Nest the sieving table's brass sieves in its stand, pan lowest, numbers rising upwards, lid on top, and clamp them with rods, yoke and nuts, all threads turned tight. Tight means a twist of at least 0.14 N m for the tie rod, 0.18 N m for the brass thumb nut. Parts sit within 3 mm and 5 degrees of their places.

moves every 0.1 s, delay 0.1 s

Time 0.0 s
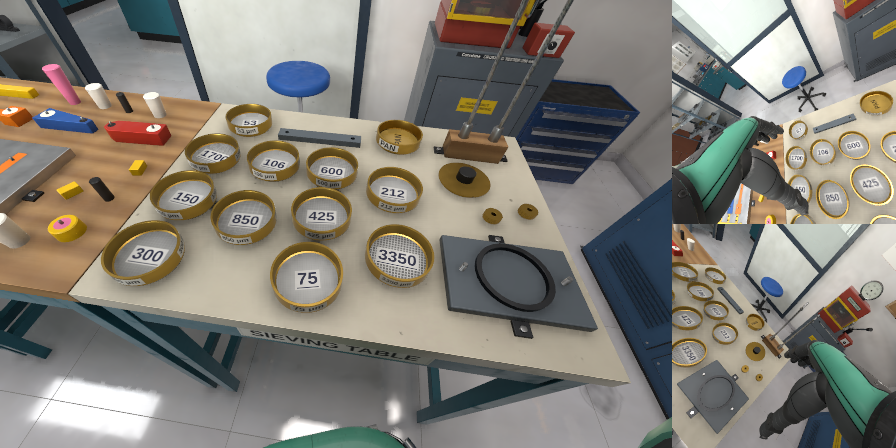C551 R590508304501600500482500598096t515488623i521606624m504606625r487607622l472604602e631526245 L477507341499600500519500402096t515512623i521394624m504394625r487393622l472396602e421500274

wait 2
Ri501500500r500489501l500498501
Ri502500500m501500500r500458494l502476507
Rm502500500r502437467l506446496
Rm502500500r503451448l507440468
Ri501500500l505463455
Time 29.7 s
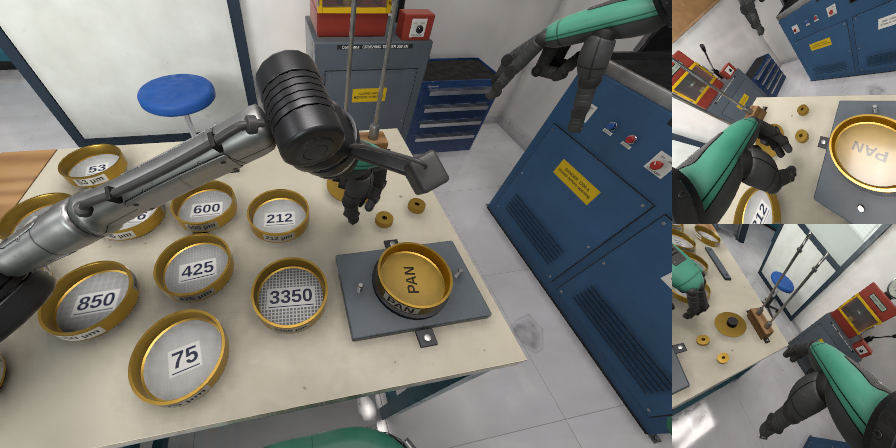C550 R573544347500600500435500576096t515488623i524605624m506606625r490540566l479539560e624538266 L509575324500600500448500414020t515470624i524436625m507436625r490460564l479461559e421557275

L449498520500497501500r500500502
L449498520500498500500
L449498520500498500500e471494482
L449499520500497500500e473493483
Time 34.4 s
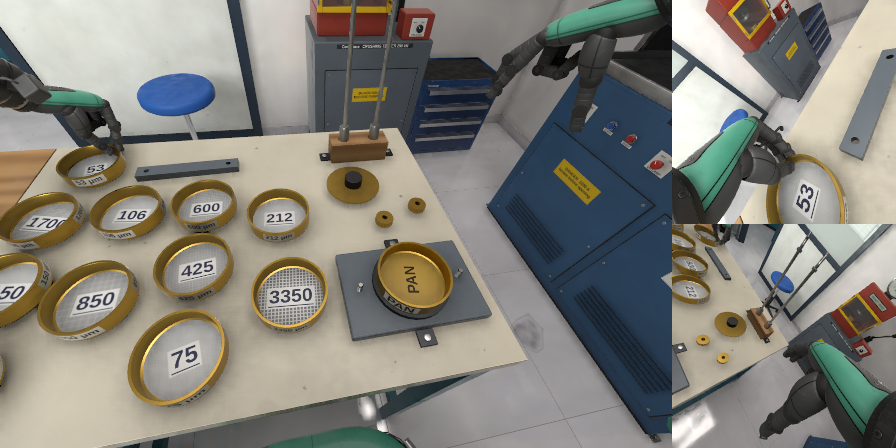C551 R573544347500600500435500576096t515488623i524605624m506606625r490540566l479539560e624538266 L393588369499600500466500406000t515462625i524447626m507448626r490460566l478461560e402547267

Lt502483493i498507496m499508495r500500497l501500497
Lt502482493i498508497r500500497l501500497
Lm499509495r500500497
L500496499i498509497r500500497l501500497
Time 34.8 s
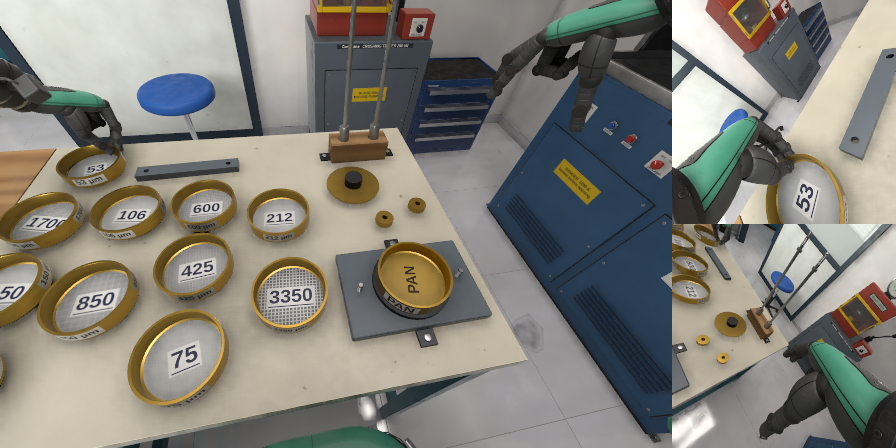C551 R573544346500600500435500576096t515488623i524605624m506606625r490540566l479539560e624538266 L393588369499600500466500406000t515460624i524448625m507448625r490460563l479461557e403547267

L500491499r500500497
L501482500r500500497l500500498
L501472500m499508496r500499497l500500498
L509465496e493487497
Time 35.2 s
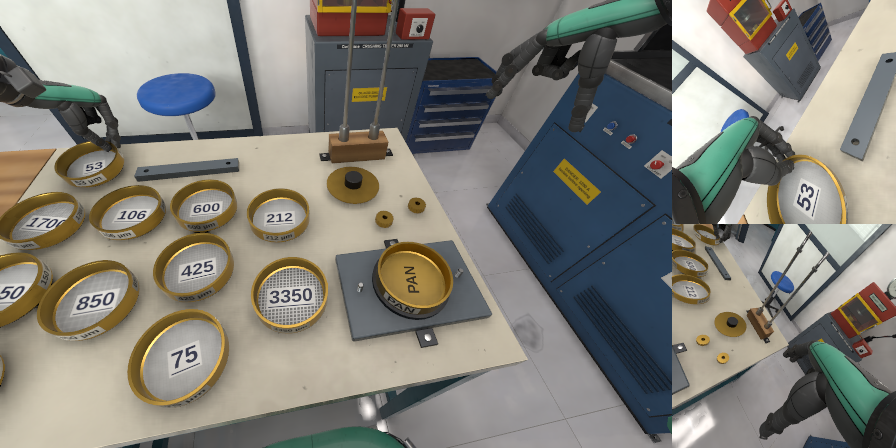C551 R573544346500600500435500576096t515488623i524605624m506606625r490540566l479539560e624538266 L393585369499600500466500406000t515461624i524448626m506449625r490460560l479461554e402546267

L522463491500501500500i498507497r500499498l500499498
L535471485
L545485480499502500500
L550495479499503499500t501482493r499499499l500499499
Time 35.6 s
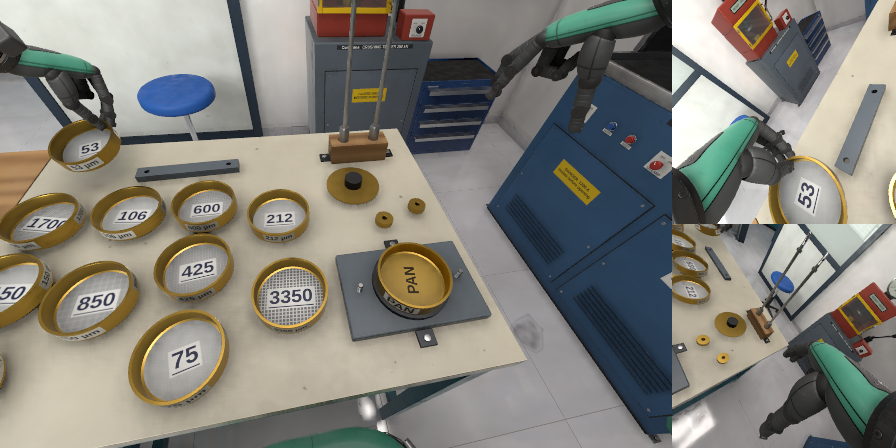C550 R573544347500600500435500576096t515488623i524605624m506606625r490540566l479539560e624538266 L401571366499600501466500406000t515461625i524448625m506449625r491459557l479460552e398543264

L552498479499503499500
L552498478499503499500
L553498478499503500500r500498499l500499500e497505494
L553498478500503500500e499503498
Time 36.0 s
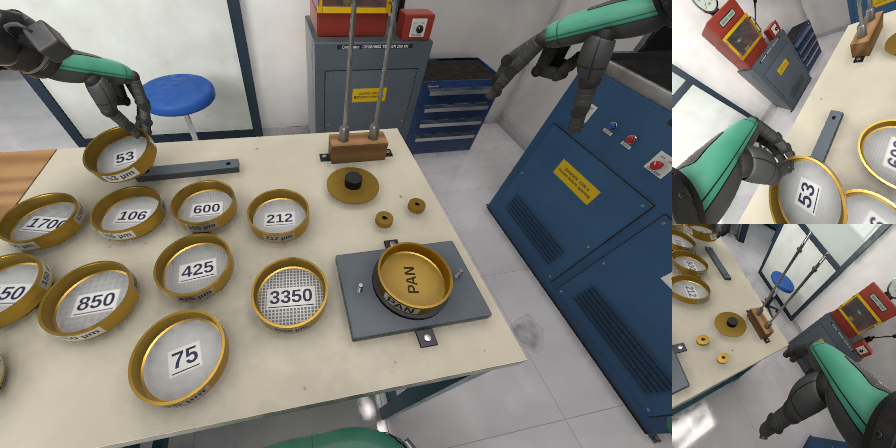C550 R573544347500600500435500576096t515488623i524605624m506606625r490540566l479539560e624538266 L426570356500600500461500408000t515461624i524448625m506449625r490458556l478459551e394548258

L552497479500503500500
L552498479499503499500
L552498479499503499500
L552498479499503500500
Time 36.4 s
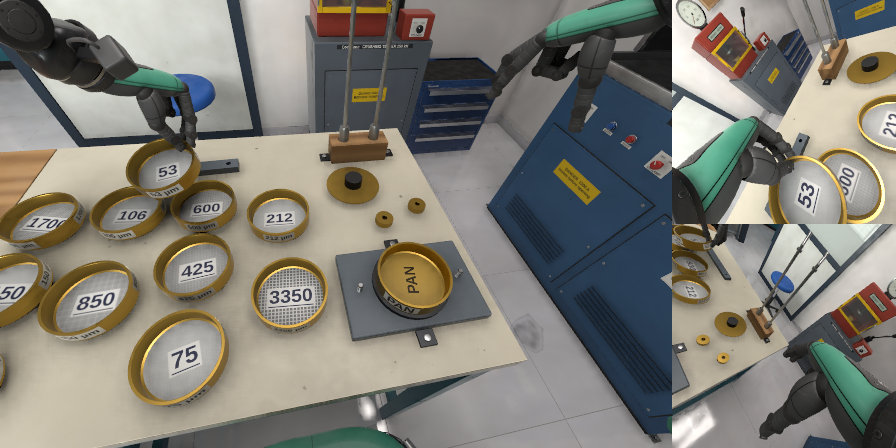C551 R573544347500600500435500576096t515488623i524605624m506606625r490540566l479539560e624538266 L445569349499600501458500409000t515461624i524448625m506449625r490457556l478458551e395550258

L552498479499503500500
L552497479500503500500
L552498478500503500500
L552497478499503499500e518500516
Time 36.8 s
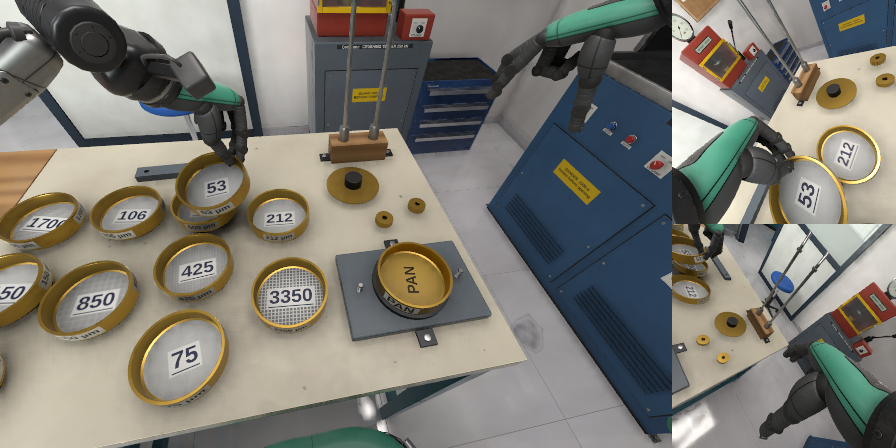C551 R573544347500600500435500576096t515488623i524605624m506606625r490540566l479539560e624538266 L467568340499600500455500411000t515461624i524448625m506449625r490457556l478458551e400552263

L552497479499503500500e521498518
L551497479500503500500
L552498478500503500500
L552498479499503500500
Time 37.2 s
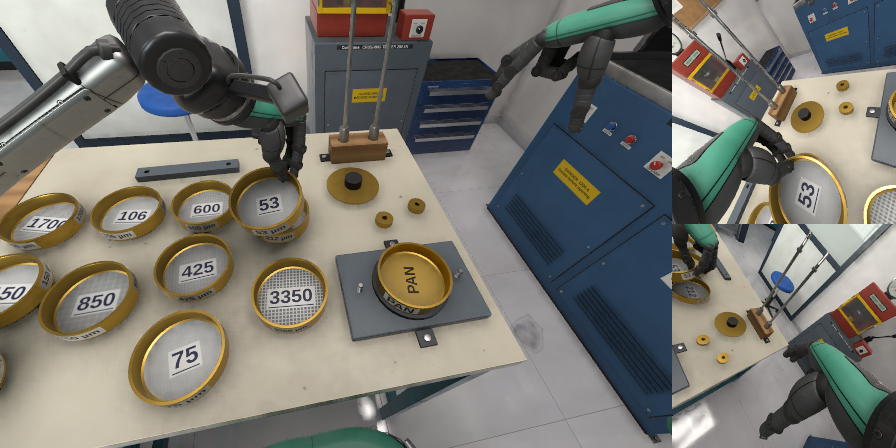C550 R573544347500600500435500576096t515488623i524605624m506606625r490540566l479539560e624538266 L489568331500600500451500413000t515461624i524448625m506449625r490457556l478458551e409552271

L552497479
L551497479500502500500
L552498478500503500500
L551498479500503500500
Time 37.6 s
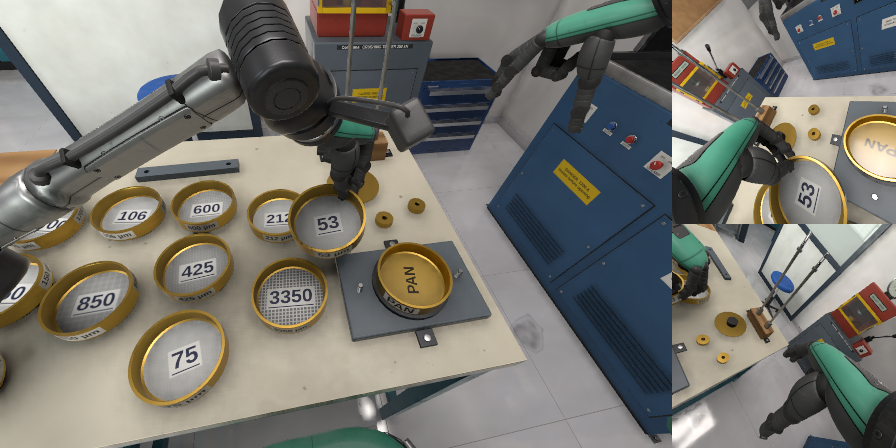C550 R573544347500600500435500576096t515488623i524605624m506606625r490540566l479539560e624538266 L514567322499600500447500415000t515461624i524448625m506449625r490457556l478458551e428551280

L551498479500503499500e539493512
L547498480500503499500
L540498483500502500500
L528501488500501500500e521489505
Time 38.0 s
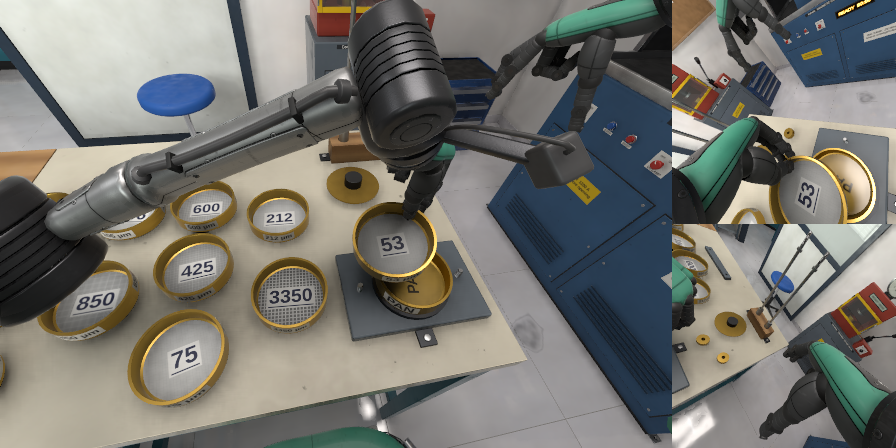C551 R573544347500600500435500576096t515488623i524605624m506606625r490540566l479539560e624538266 L533566314500600500444500417000t515461624i524448625m506449625r490457556l478458551e440549284

L515506494i498508497m500507497e507489503
L504507498e499494501
L500503499
hold
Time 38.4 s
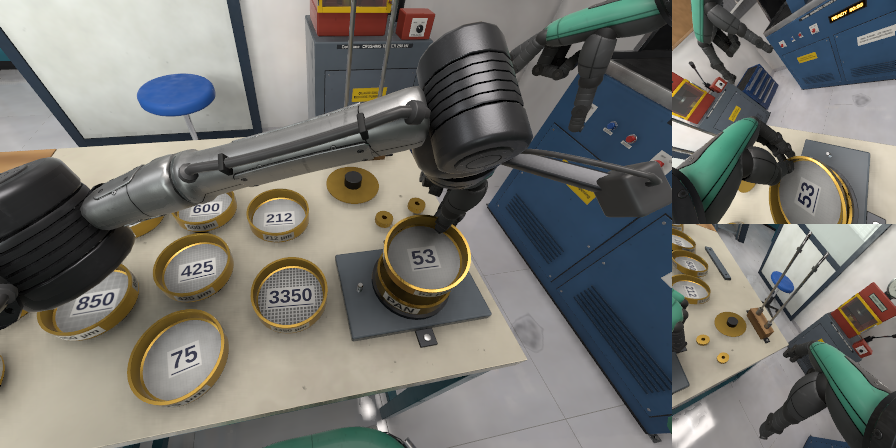C551 R573544347500600500435500576096t515488623i524605624m506606625r490540566l479539560e624538266 L541568311500600500444500417000t515461624i524449625m507448626r490457556l478458551e446545285

L500499500
hold
hold
hold
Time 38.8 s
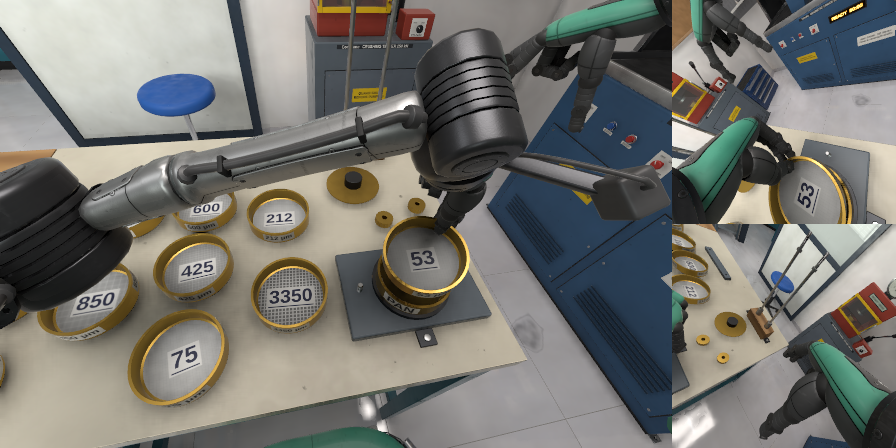C551 R573544347500600500435500576096t515488623i524605624m506606625r490540566l479539560e624538266 L541568311500600500444500417000t515461625i524449625m507448626r490457556l478458551e445545285

L500502499
L499506499
L499507499
L499507499
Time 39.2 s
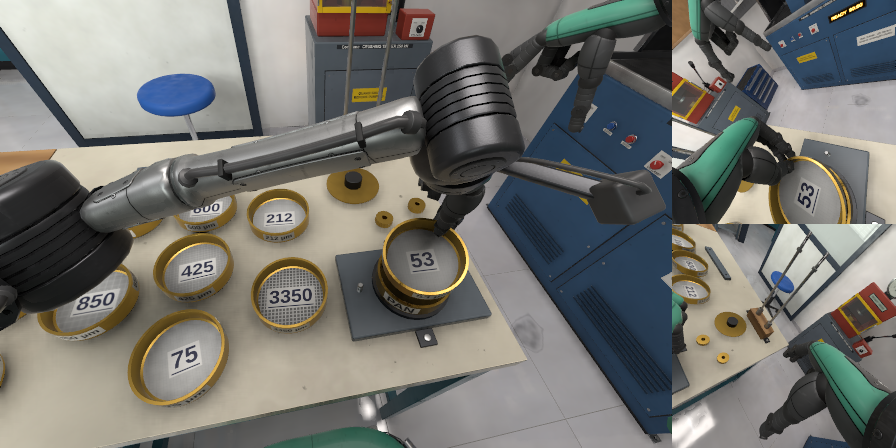C551 R573544347500600500435500576096t515488623i524605624m506606625r490540566l479539560e624538266 L541570311500600500444500417000t515461625i524449625m507448626r490457556l478458551e445546285

L500508499
L500510499
L499510499
L498510498
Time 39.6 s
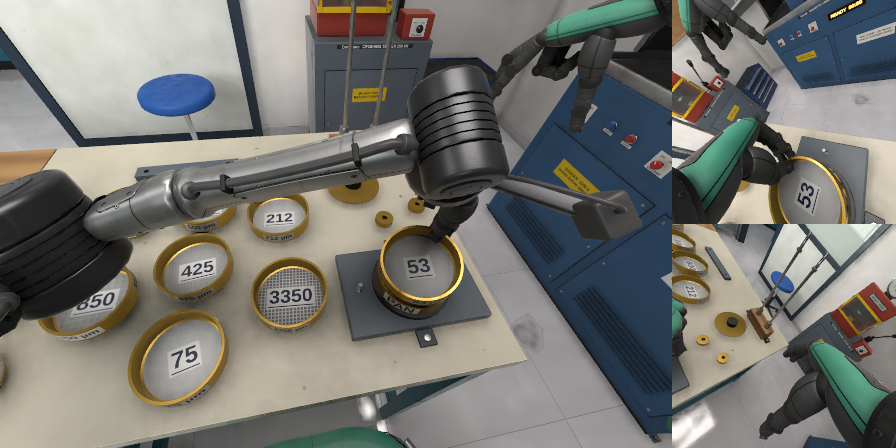C551 R573544347500600500435500576096t515488623i524605624m506606625r490540566l479539560e624538266 L541574310500600500444500417000t515461624i524449625m507448626r490457556l478458551e444549284

L499509498
L500508499
L501507501
L501506502
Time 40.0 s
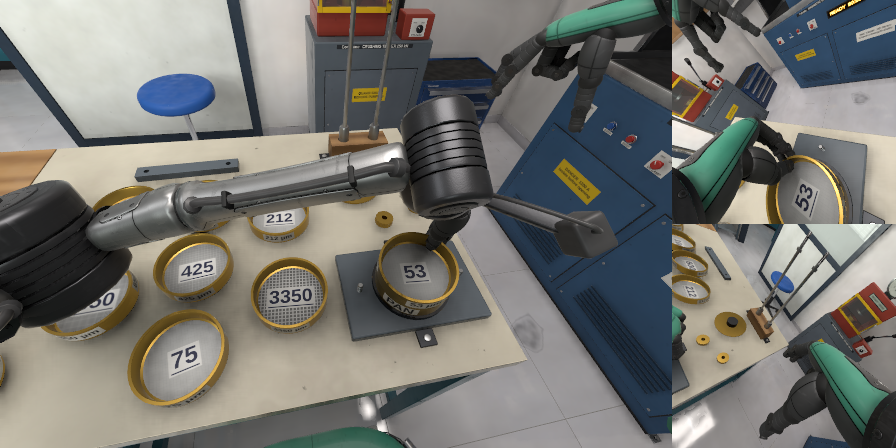C551 R573544347500600500435500576096t515488623i524605624m506606625r490540566l479539560e624538266 L540578310500600500443500418000t515460624i524448626m507448626r490457556l478458551e444551284

L501503501
hold
hold
Lt502486495i498506497m499506497
L500500500t500495498i499502499m500502499
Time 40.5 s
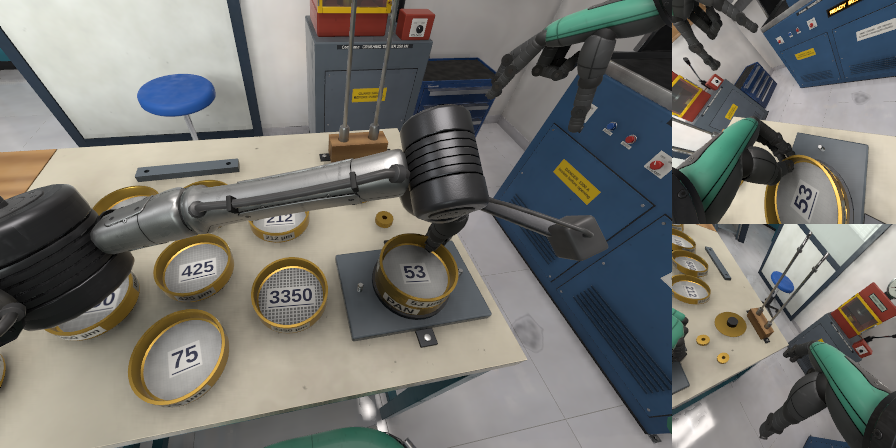C550 R573544347500600500435500576096t515488623i524605624m506606625r490540566l479539560e624538266 L541579311500600500443500418000t515460624i524448625m507448626r490457556l478458551e444551284

Lt500501500i500499500m500499500
Lt500501500i500499500m500499500
L500496500t500501500i500498500m500498500
L500492500t500502500i500497500m500498500
L500485500t500505500i500494500m500493500r500501501l500501501
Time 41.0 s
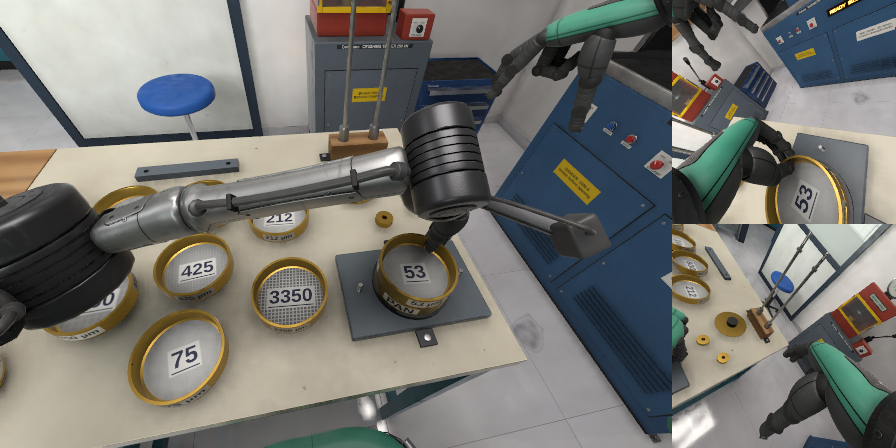C551 R573544347500600500435500576096t515488623i524605624m506606625r490540566l479539560e624538266 L541577311500600500443500418002t515463625i524446625m507445626r490457556l478458551e444550284

L500481500t500509500i500490500m500490500r500501502l500500503
L500483499t500506500m499492499r500502506l501502505
L500488499r500501504l500501503
L500494500r500502506l501502505
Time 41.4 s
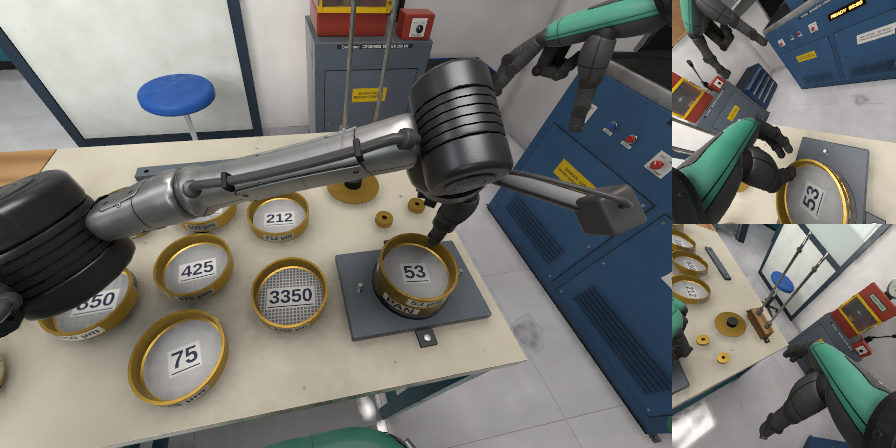C551 R573544347500600500435500576096t515488623i524605624m506606625r490540566l479539560e624538266 L541571311500600500444500417019t515470625i524437625m507436625r490459560l478460555e445548285

Lr500501505
Lr500501503
Lr500500502l500500501
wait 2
R500497499 L500497499
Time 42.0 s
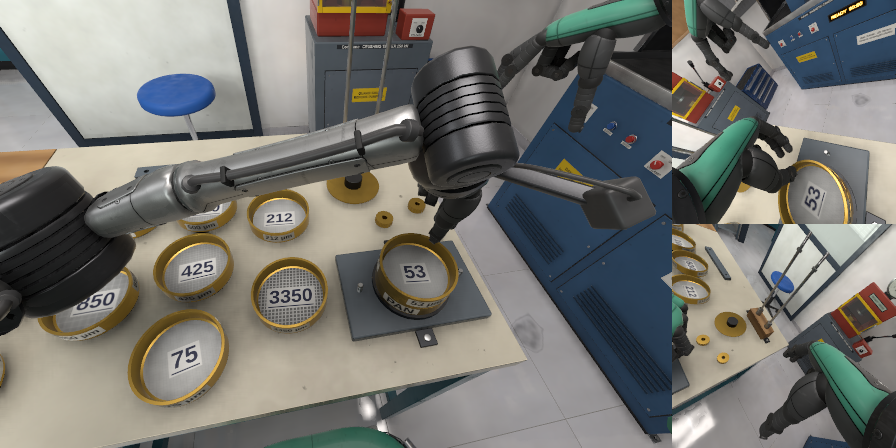C551 R573544347500600500435500576096t515488623i524605624m506606625r490540566l479539560e624538266 L541570311500600500444500417020t515470625i524436625m506436625r490460566l478461559e445547285

R500490499e498496501 L500490499e503497496
R500481498501500500500e496490501 L500482499501500500500e505493490
R500474498e495483501 L500475499e506488487
R500472498e493482503 L500472498e507486488
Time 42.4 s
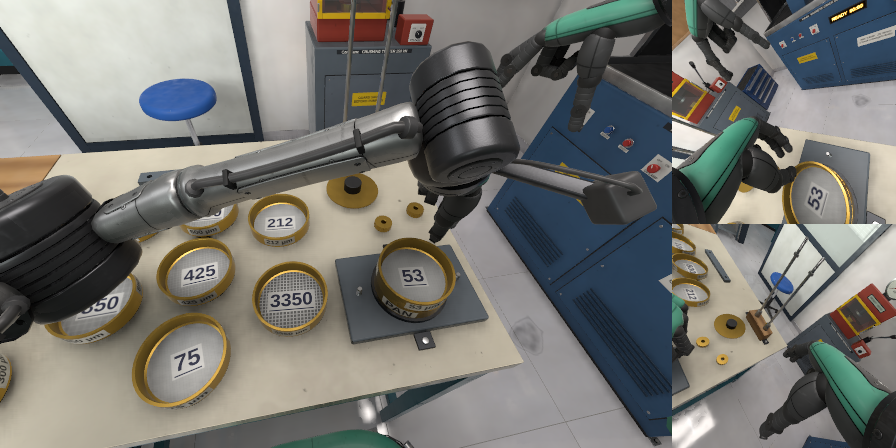C549 R572544349500600501435499576096t515488623i524605624m506606625r490540566l479539560e622540269 L540570313500600501444501417020t515470625i524436625m506436625r490460566l478461559e447550284

R500474499e493483504 L500474499e506485489
R499478501e495482501 L500479501e504484489
R499480501e496481500 L500480501e503483490
R500481500e496482499 L500480500e503484490
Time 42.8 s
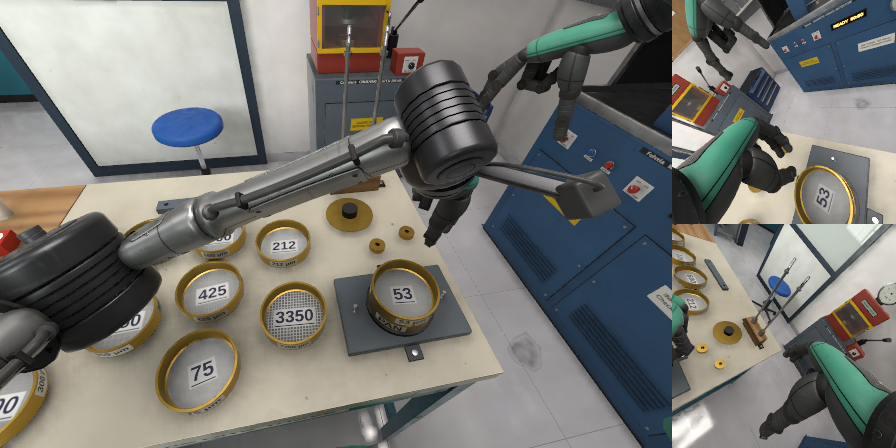C546 R571544353500600501435499576096t515488623i524605624m506606625r490540566l479539560e619545275 L539571318500600501444501417020t515470625i524436625m506436625r490460566l478461559e447555285

R500481500e496482499 L500480500e503485490
R500481500e496482500 L500481500e504485490
R500482501e495483501 L499482500e505487490
R500485501e495484500 L499485500e505490489
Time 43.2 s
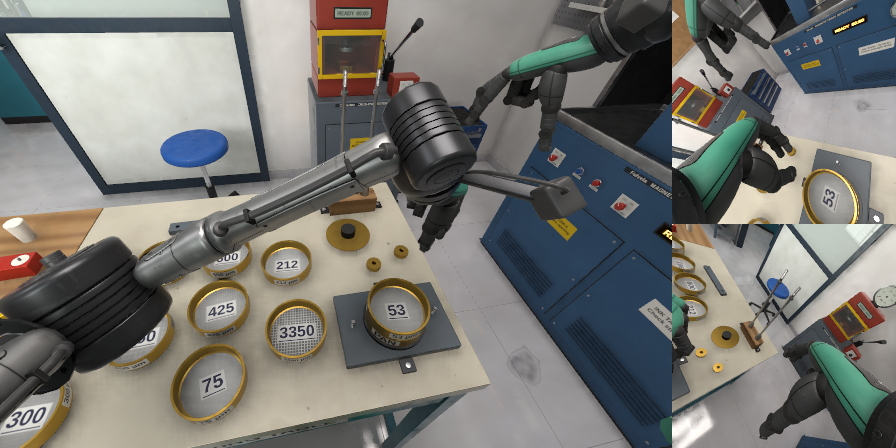C544 R570547358500600501434499576096t515488623i524605624m506606625r490540566l479539560e616548280 L539573323500600501444501417020t515470625i524436625m506436625r490460566l478461559e448559286

R499492501499500500500e496488498 L500491501e505494489
Re498495499 L500498501499500500500e504500493
Le502503498
hold
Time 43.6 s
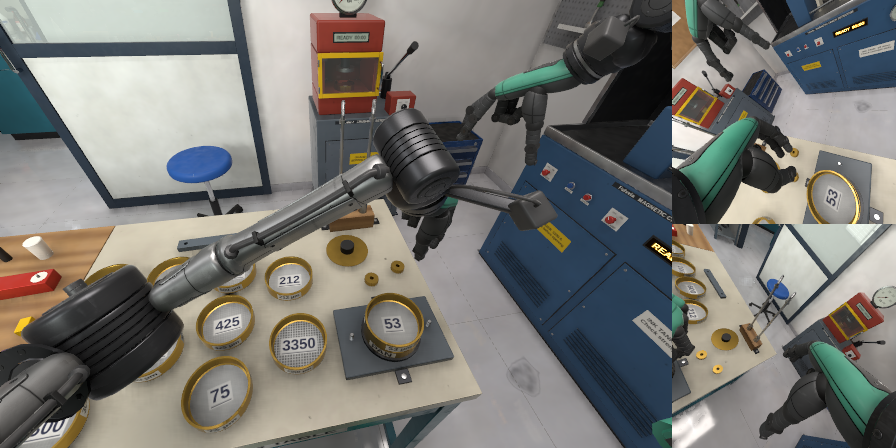C542 R569551362500600500434500576096t515488623i524605624m506606625r490540566l479539560e614551283 L538578326500600500444500417020t515470625i524436625m506436625r490460566l478461559e449565285

hold
hold
L497499496501502500500
R500499499 L493502494501504500500e487498500
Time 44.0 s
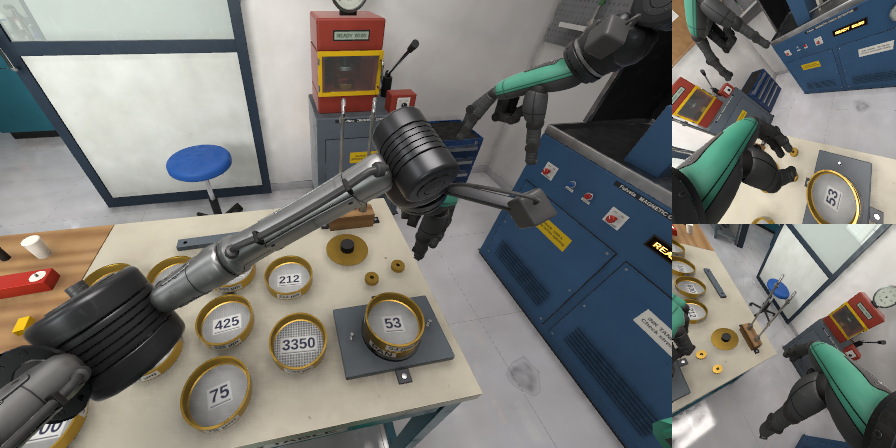C542 R569551361500600500434500576096t515488623i524605624m506606625r490540566l479539560e614551282 L538577326500600500444500417020t515470625i524436625m506436625r490460566l478461559e450565284

L486506492500507500500e475497500
L479508489500511500500e469502497
L472511484500515500500e464510491
L467512481500518500500
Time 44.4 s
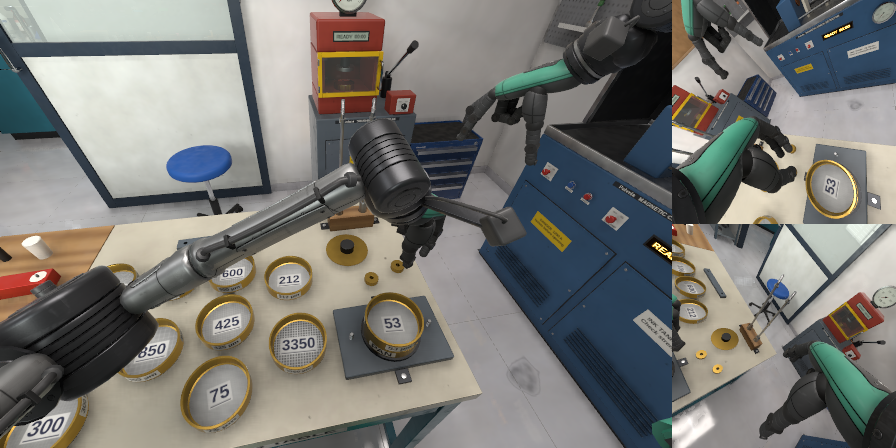C542 R569551361500600500434500576096t515488623i524605624m506606625r490540566l479539560e614551282 L532580322500600501436500423020t515470625i524436625m506436625r490460566l478461559e441565284

L465514479500519500500
L464515479500519500500e463517477
L464515479499519500500e465515475
L465515479499519500500
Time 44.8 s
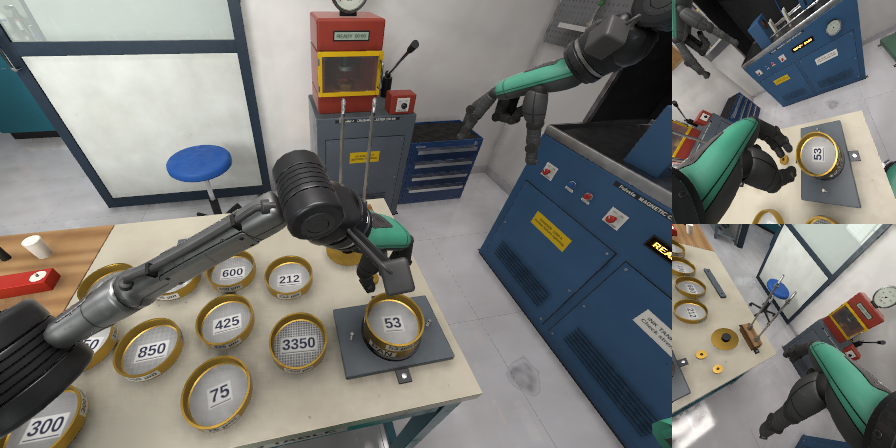C542 R569551361500600500434500576096t515488623i524605624m506606625r490540566l479539560e614551282 L518585314500600501418501443020t515470625i524436625m506436625r490460566l478461559e424571276

L465514480500519500500
L464514480500519500500
L464515479500519501500
L465515479500519501500
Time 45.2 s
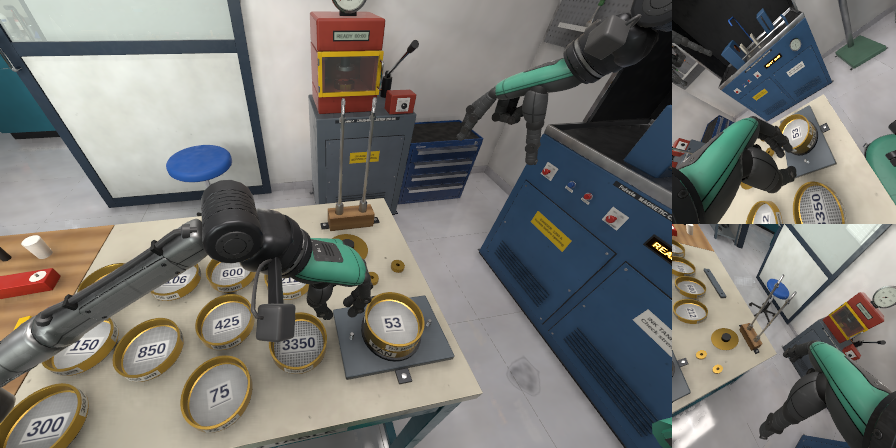C542 R569551361500600500434500576096t515488623i524605624m506606625r490540566l479539560e614551282 L503592305501600501405501468020t515470625i524436625m506436625r490460566l478461559e409574264

L465515480500519500500
L465515480499519500500
L465515480499519501500
L464515480500519501500
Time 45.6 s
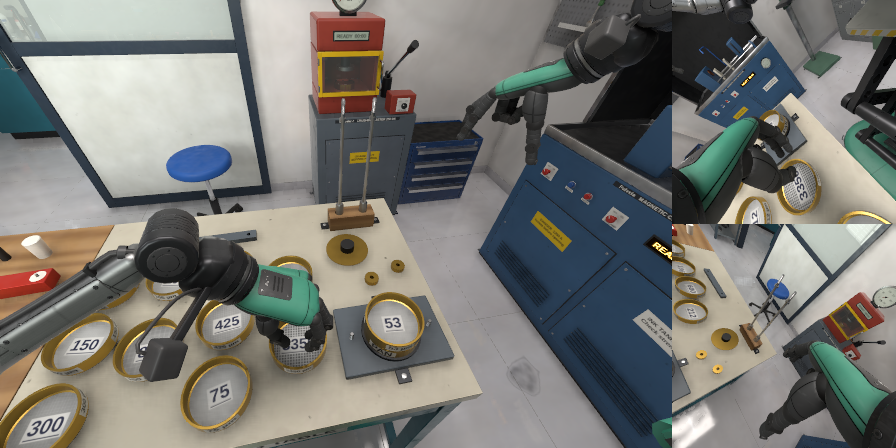C542 R569551361500600500434500576096t515488623i524605624m506606625r490540566l479539560e614551282 L489598296501600501400501496020t515470625i524436625m506436625r490460566l478461559e397573252

L464515480500519500500
L467515480500518500500
L474513484500515501500
L481512489499511501500
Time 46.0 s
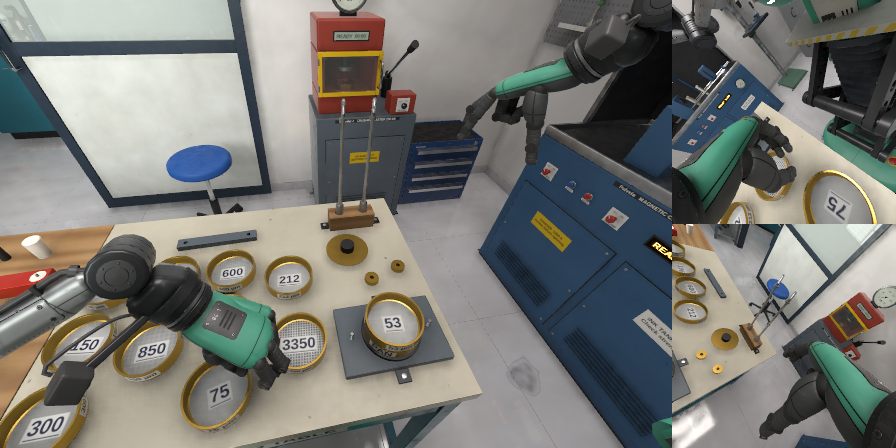C542 R569551361500600500434500576096t515488623i524605624m506606625r490540566l479539560e614551282 L474605287501600501403501523020t515470625i524436625m506436625r490460566l478461559e389569241

L490512495499506501500
L496512498
L499507500
hold
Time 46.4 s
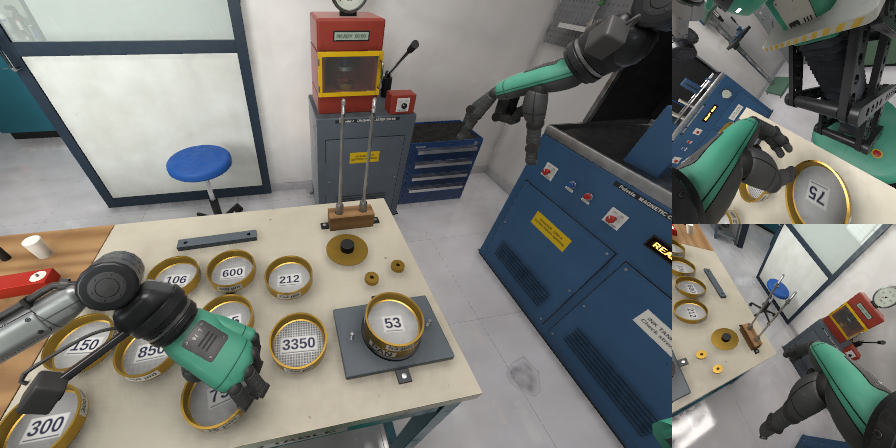C542 R569551361500600500434500576096t515488623i524605624m506606625r490540566l479539560e614551282 L469610284500600500406500533020t515470625i524436625m506436625r490460566l478461559e388568237

hold
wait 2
L500503500
L501507500
L501514500
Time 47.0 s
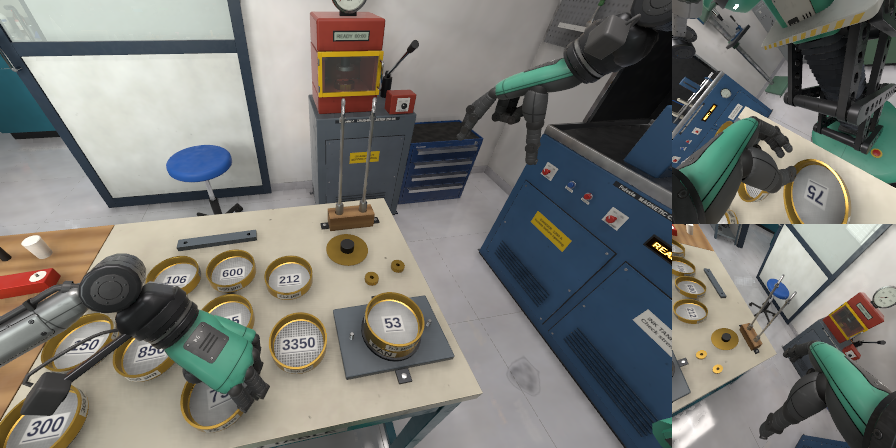C542 R569551361500600500434500576096t515488623i524605624m506606625r490540566l479539560e614551282 L468611284500600500406500533020t515470625i524436625m506436625r490460566l478461559e388568237

L501519500
L501520501
L501518501t500497500i499503500m500502500
L501514500t500497499i499501500m500501500
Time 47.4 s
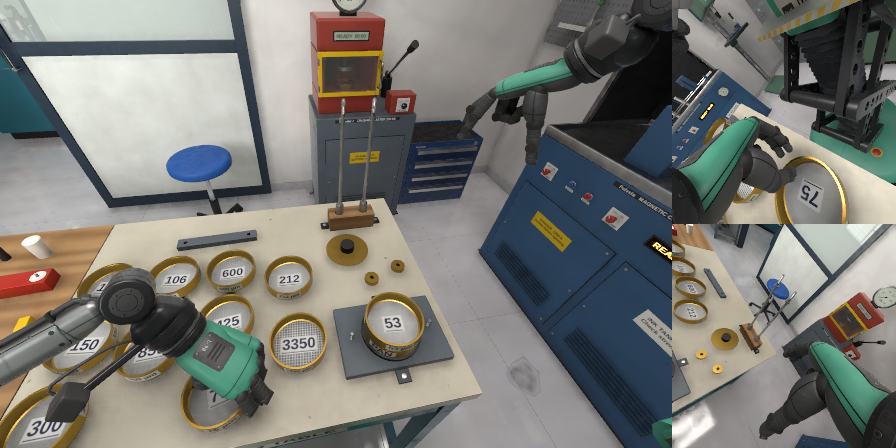C542 R569551361500600500434500576096t515488623i524605624m506606625r490540566l479539560e614551282 L469618284500600500406500533020t515470625i524436625m506436625r490460566l478461559e389571237

L500509500t501491498i499504499m500503499r500500499l501500499
L500504500t500499500i500501500m500500501r499500500l501500500
Lt500496499i500503499m500502499r500500499
Lt499503501i501500501m500501501r500500501l500500501
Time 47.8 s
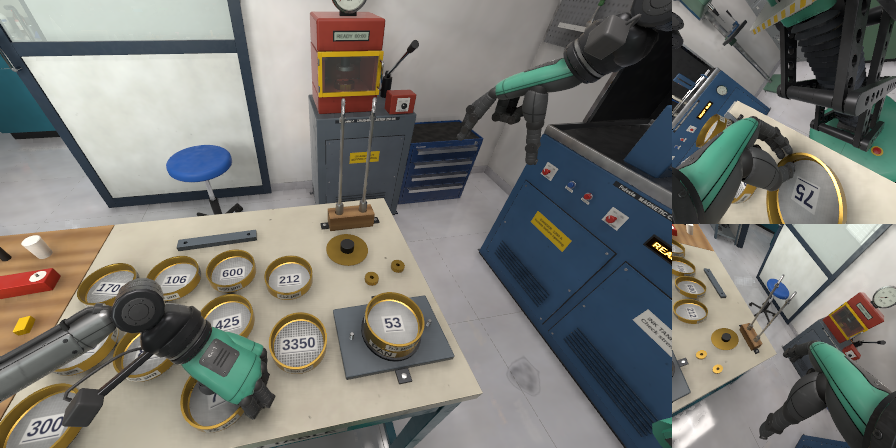C542 R569551361500600500434500576096t515488623i524605624m506606625r490540566l479539560e614551282 L469622284500600500406500533011t516464623i523439625m506438625r490460565l479461559e390572236

Lt500499500i500501500m500502500r501500500
Lt500494498i499503499m500503499r500499498l500500498
Lt500497500i500504500m500504500r499500500l501500500
Lm500504500r500500501l500500501
Lt500501502i501503501m500504501l500500501
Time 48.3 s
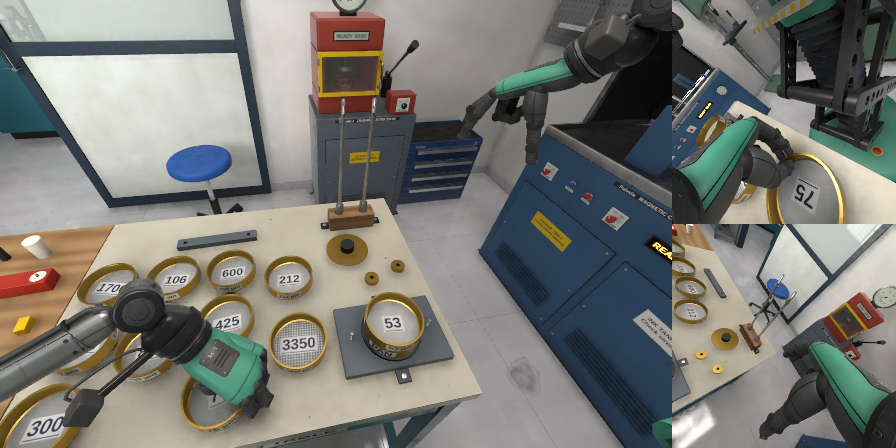C542 R569551361500600500434500576096t515488623i524605624m506606625r490540566l479539560e614551282 L469622284500600500406500533005t515462623i523442625m506442625r490460565l479461559e390572236

Lt500498501i500505500m500505500
Lt500496500i500506500m500505500
Lt500495500m500504500
Lt500494498i499503499m500502499r500500499
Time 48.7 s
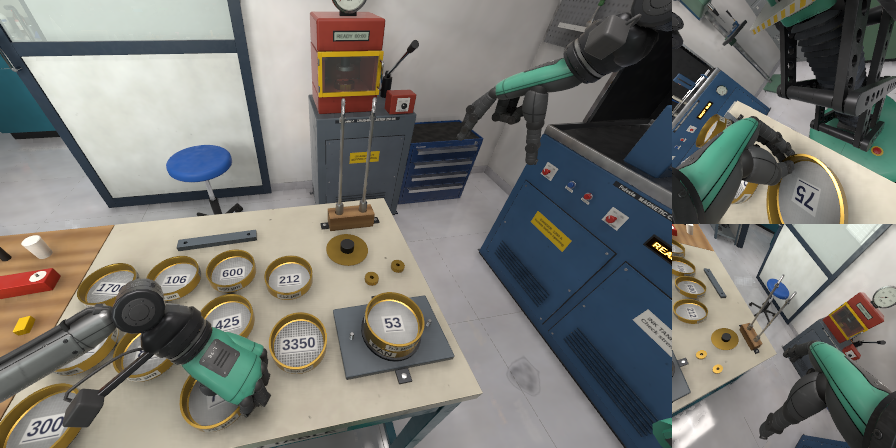C542 R569551361500600500434500576096t515488623i524605624m506606625r490540566l479539560e614551282 L469622284500600500406500533000t515461625i524447626m506447626r490460566l479461560e389572236

Lt501487495i498505497m500504497r500500497l500500498
Lt502482492i497508496m499507495l501500497
Lt502484493i498508496r500500497
Lt502484493i498510496m499508496r500500497l501499497
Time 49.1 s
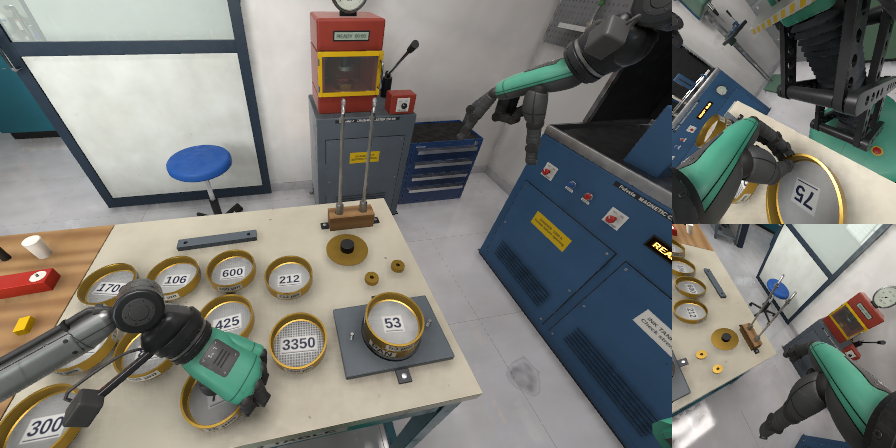C542 R569551361500600500434500576096t515488623i524605624m506606625r490540566l479539560e614551282 L469623284500600500406500533000t515459624i523447625m506447625r491460563l479461557e390572236

Lt502484494
Li498509497r499500497l500500498
L500499500r499500497l500500498
L500495500
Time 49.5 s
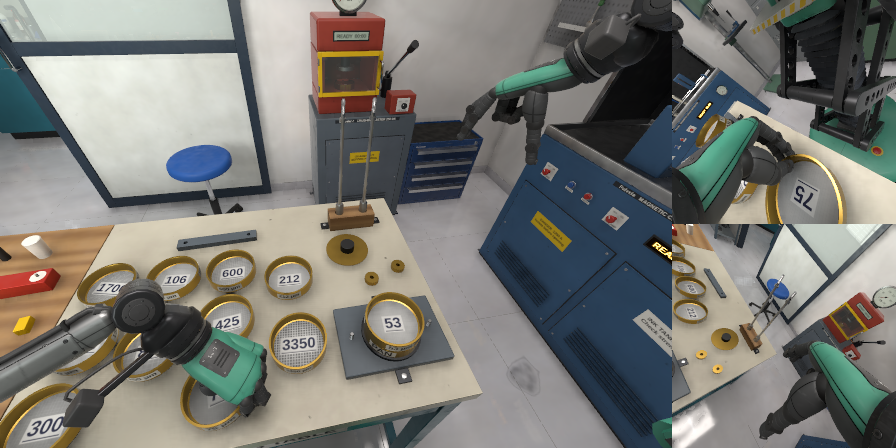C542 R569551361500600500434500576096t515488623i524605624m506606625r490540566l479539560e614551282 L469623284500600500406500533000t515459624i524448625m506448625r490460560l479460554e390572236

L500488499r500499498l500499498
L500477499
L501468501
L507464506500497500500r500499499l500499499
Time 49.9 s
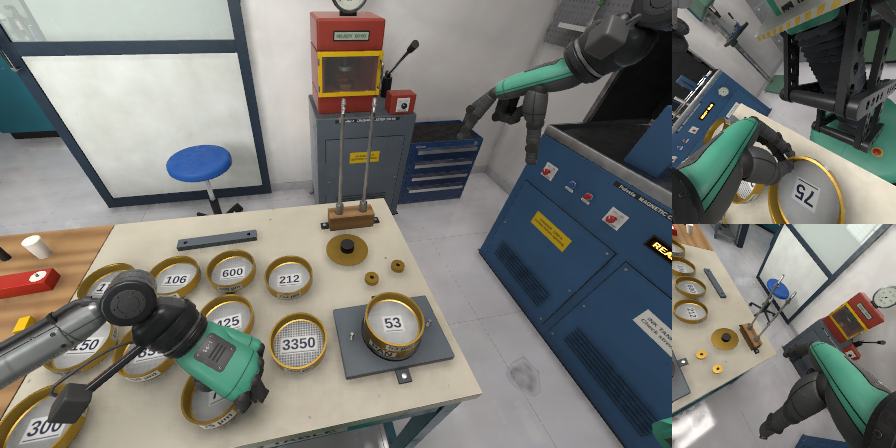C542 R569551361500600500434500576096t515488623i524605624m506606625r490540566l479539560e614551282 L469616284500600500406500533000t515460624i524448625m506448625r490459558l478459552e389571237

L513466510500494500500e503495516
L514476512500489500500
L513487512500484500500t502482493i498507497m500507497r500499499
L515493513500481499500
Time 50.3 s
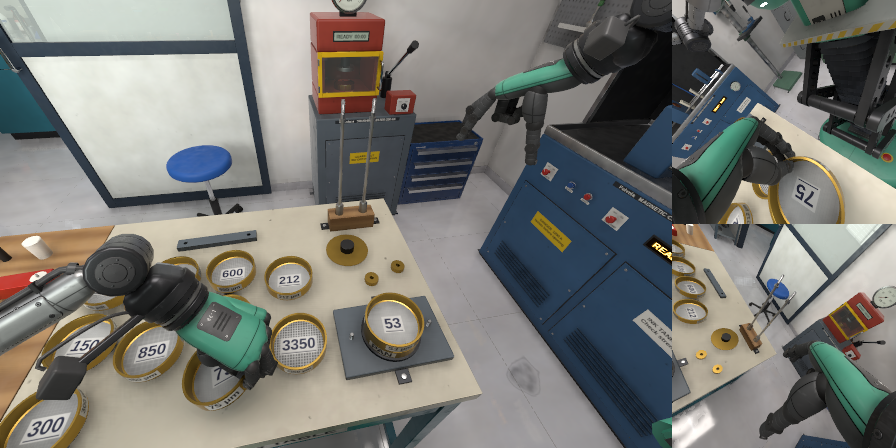C542 R569551362500600500434500576096t515488623i524605624m506606625r490540566l479539560e614551282 L474604289500600500402500518000t515460624i524449625m506448625r490458557l478459551e390569242

L518493516500480499500
L520493517500480500500
L521494518500481500500
L521494518500481500500
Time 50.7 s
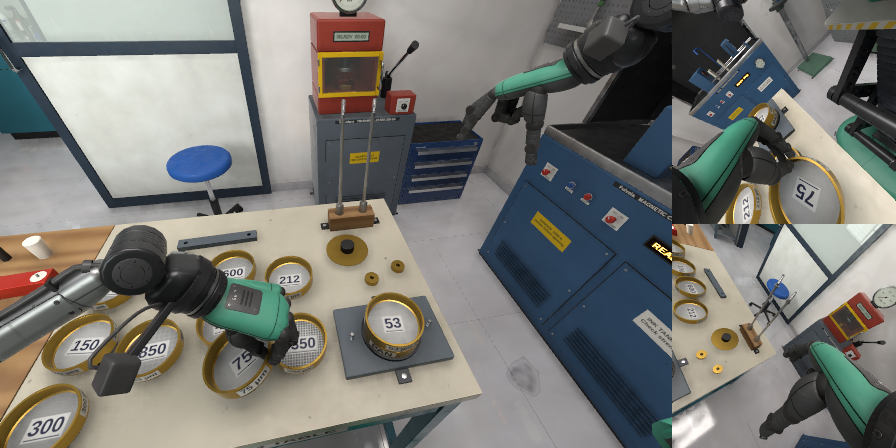C542 R569551362500600500434500576096t515488623i524605624m506606625r490540566l479539560e614551282 L483601296500600500401500489000t515460624i524448625m507448625r490458556l478459551e394571247

L521494518500481500500
L520493517500481500500
L520493517500481500500
L521494517500480500500
